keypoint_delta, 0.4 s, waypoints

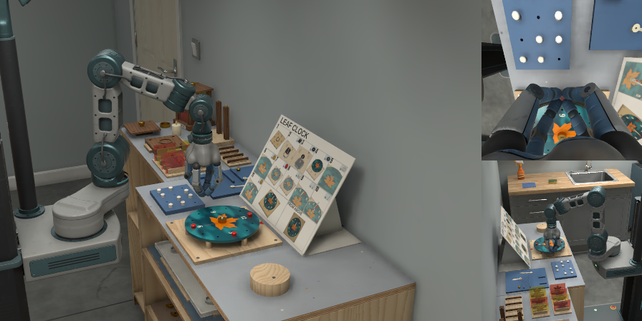R -114 798 1732, 0 100 1, 94 1 -35, 9, tips 0 -13 157, 14 0 157, 0 15 157, -14 0 157. Base. Camera 871, 0 38 93, 100 0 0

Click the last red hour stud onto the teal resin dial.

R524510451509499495492499501t500506497i494500496m500492496r507500496 B500500500
